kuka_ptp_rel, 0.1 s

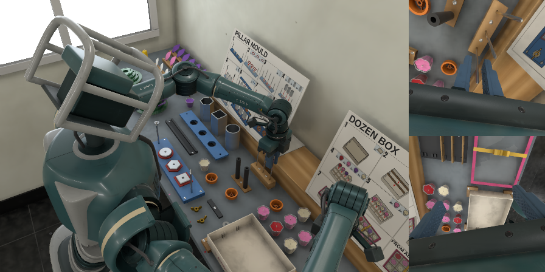R joints 138 74 -128 108 -76 95 -79, 395 -387 232, 0 0 -100, -94 -34 0, 110. L joints 97 4 -107 60 -76 80 -22, 551 5 114, 0 0 -100, 97 26 0, 18. Torso joints 366. Base. Camera -45 -651 992, 35 66 -66, 88 -48 -1

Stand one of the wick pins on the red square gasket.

; hold
